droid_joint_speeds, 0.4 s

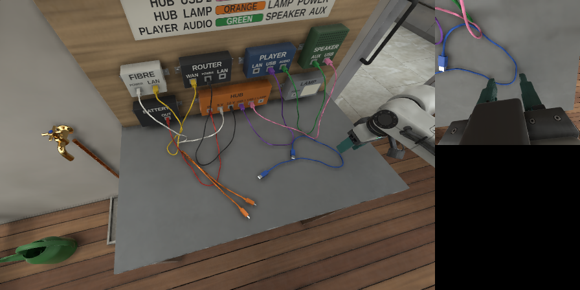R joints 92 63 -98 104 61 -84 13, 720 -348 81, 10 0 -99, 0 -100 0, 45. Torso joints 493. Base. Head -14 57. Camera 510 178 601, 53 -13 -84, -24 -97 0

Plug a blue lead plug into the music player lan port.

[-0.08, 0.00, -0.02, 0.24, -0.01, -0.01, -0.17, 0.66, 0.000, 0.000, 0.000, 0.000, 0.00, 0.00]
